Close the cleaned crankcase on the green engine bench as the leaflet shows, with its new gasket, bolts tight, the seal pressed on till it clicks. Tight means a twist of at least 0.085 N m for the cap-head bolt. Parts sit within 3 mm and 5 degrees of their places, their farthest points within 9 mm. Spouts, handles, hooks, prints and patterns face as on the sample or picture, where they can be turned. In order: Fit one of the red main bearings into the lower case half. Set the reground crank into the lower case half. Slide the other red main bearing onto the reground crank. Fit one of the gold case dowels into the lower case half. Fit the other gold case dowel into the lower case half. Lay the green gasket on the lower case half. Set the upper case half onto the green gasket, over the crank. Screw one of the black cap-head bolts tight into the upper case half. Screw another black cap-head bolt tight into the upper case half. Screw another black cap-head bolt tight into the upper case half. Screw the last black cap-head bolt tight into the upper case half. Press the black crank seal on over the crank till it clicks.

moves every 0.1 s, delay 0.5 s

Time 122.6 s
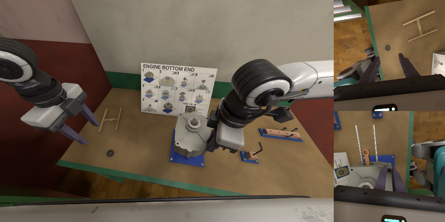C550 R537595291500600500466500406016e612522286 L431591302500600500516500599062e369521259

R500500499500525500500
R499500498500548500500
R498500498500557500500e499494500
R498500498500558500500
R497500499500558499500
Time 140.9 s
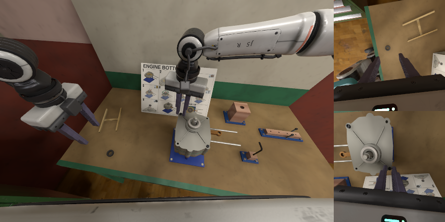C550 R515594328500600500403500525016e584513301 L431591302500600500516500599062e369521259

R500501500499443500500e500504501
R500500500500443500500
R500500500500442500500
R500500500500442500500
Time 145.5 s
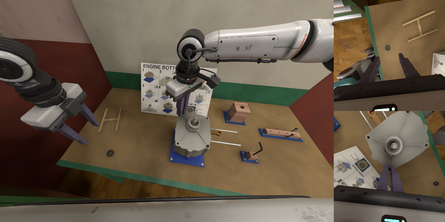C550 R515594327500600500422499438009e585517301 L431591302500600500516500599062e369521260

R501500501501558499500
R501500501500558499500
R501500501500557499500e495488498
R501500501500553499510
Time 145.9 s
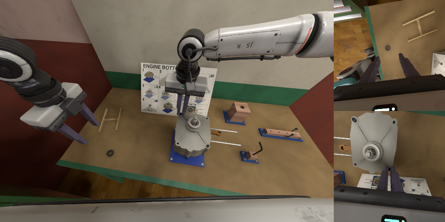C550 R515594327499600499402499521009e584514301 L431590302500600500516500599062e369521260

R501500501500533499508
R501499501500512499500
hold
hold
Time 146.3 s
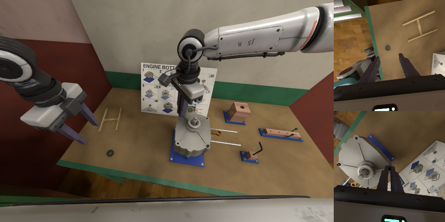C550 R515594327499600500465500594009e583510300 L431590302500600500516500599062e369521260

hold
hold
hold
R499500500500475500500
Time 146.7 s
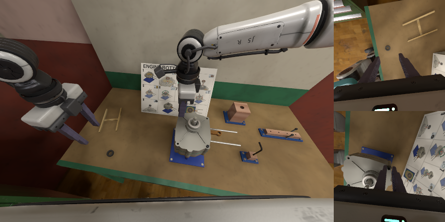C550 R515594328500600500505500600017e582507299 L431591302500600500516500599062e369521259

R499500500500450500500
R500500500499443501500
R500500499499443501500
R500500500500442500500
R500500500500442500500
R499500500500442500500e501505501
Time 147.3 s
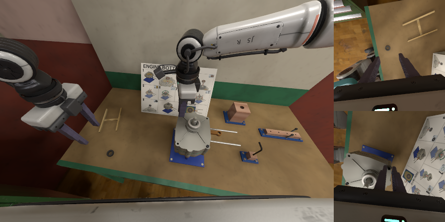C550 R515594328500600500489500599017e582508300 L431591302500600500516500599062e369521260

R500500500500442500500
R500500500500442501500
R500501500499443501500
R500500500500443500500
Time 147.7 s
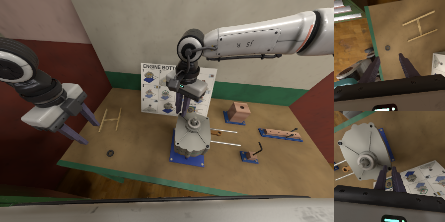C550 R515594327500600500423500564017e583513301 L431591302500600500516500599062e369521259

R500500500500442500500e500504501
R500500500500442500500
R500500500500443500500
R500500500499443500500
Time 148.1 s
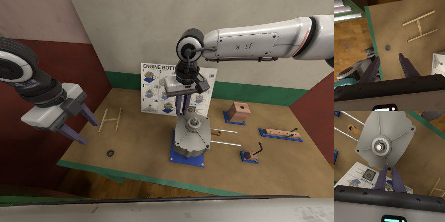C550 R515594328500600500405500469017e584516301 L431591302500600500516500599062e369521260

R500500500499442500500
R500501500500442501500e501503500
R499500500500442501500
R500499500500442500500
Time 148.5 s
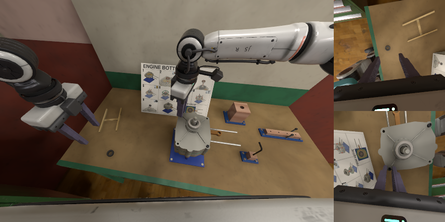C550 R515594328500600500463500407017e585519302 L431591302500600500516500599062e369521260

R500500500500443500500
R500500500499443500500
R500500500499442500500
R500501500500442500500e500500500
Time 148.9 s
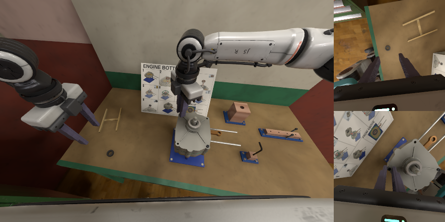C550 R515594328500600500549500413017e585521302 L431591302500600500516500599062e369521259

R500500500500442500500
R500500500500442500500
R500501500500447500500
R500501500500467500500
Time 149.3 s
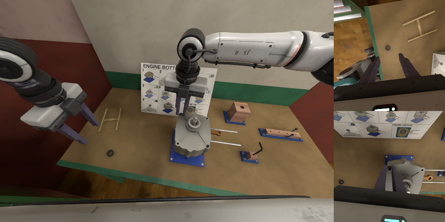C550 R515594328500600500599500483017e585523302 L431590302500600500516500599062e369521260

hold
R500500500
R500500500500500500500
hold
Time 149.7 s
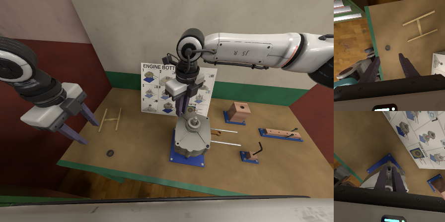C550 R515594328500600500582500557017e585525303 L431590302500600500516500599062e369521260

hold
R500500500500500500484
hold
hold
hold
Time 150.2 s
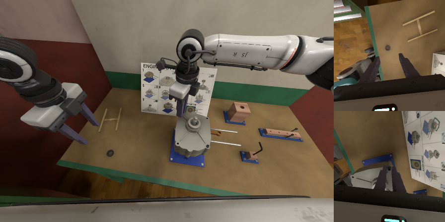C550 R515594328500600500553500585017e585525303 L431590302500600500516500599062e369521259

R500500500500505500500
R500500500500525500500
R500500500500546500500
R500500500500556500500e501494499
R500500500500558500500
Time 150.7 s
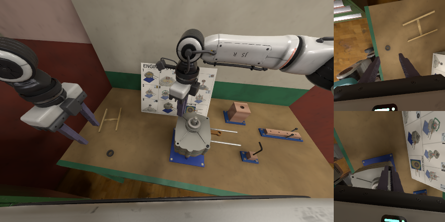C550 R515594327500600500552500585008e585525303 L431590302500600500516500599062e369521260

R500500500500558499500
R500500500500557499500
R500500500501557500500
R500500500501558500500
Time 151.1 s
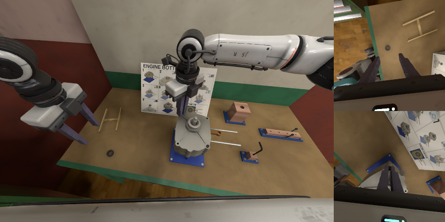C550 R515594327500600500586500551008e585525303 L431590302500600500516500599062e369521259

R499500500500558500500e499493499
R499500500500558500500
R499500500500558499500
R499500500500557499500
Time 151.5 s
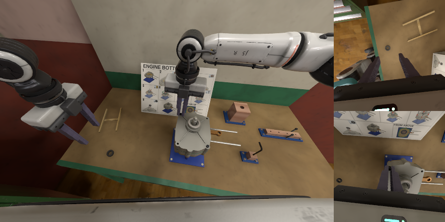C550 R515594328500600499594500465008e585523302 L431591302500600500516500599062e369521259

R499500500501557500500
R499500501501558500500
R499500501500558500500e499493499
R499500501501558500500
